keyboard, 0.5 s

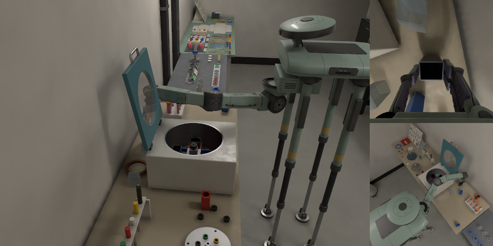R -197 964 1522, -4 100 -7, -90 0 45, 51. Base. Camera 1036, 0 52 86, 100 0 0

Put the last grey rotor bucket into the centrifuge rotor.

> d21 r47 w7 e3 x12
